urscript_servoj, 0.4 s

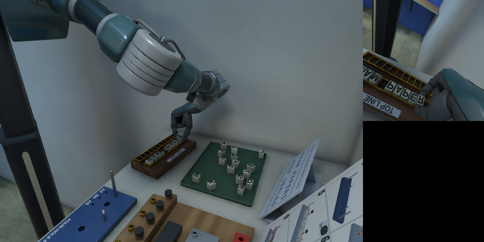R joints 26 57 -52 88 -82 78 89, 360 -246 51, -15 -5 -99, -33 94 0, 7, tips 15 31 124, 16 61 126, 6 45 63, -10 43 56, -22 41 51. Torso joints 832. Base. Camera -39 -849 439, 51 76 -41, 82 -57 -2
servoj([0.4578, 0.9883, -0.9071, 1.5428, -1.4357, 1.3608, 1.5511])
rq_move(236)
set_thumb([0.015, 0.031, 0.124])
set_index([0.016, 0.061, 0.126])
set_middle([0.006, 0.045, 0.063])
set_ring([-0.010, 0.043, 0.056])
set_little([-0.022, 0.041, 0.051])
set_torso([0.832])
set_base([0.000, 0.000, 0.0000])

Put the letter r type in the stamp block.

servoj([0.4561, 0.9836, -0.9091, 1.5338, -1.4385, 1.3574, 1.5440])
rq_move(255)
set_thumb([0.017, 0.043, 0.121])
set_index([0.018, 0.049, 0.122])
set_middle([0.006, 0.045, 0.062])
set_ring([-0.010, 0.043, 0.055])
set_little([-0.021, 0.041, 0.051])
set_base([0.000, 0.000, -0.0002])
